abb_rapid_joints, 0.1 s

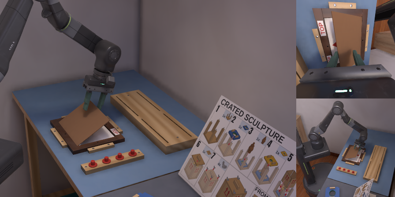R joints 27 48 82 5 68 101, 450 -251 95, -24 20 -95, -72 62 31, 46. Torso joints 472. Base. Camera -983 -976 905, 85 30 -43, 34 -94 3
MoveAbsJ [26.8,47.5,81.8,4.6,68.3,101.5], vmax, fine, tool0;
g_MoveTo 46.2;
Set_torso [471.6];
Set_base [0.0,0.0,0.0];

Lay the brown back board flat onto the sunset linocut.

MoveAbsJ [27.1,51.5,80.1,4.6,65.8,101.0], vmax, fine, tool0;
g_MoveTo 46.1;
Set_base [-0.2,0.0,0.0];
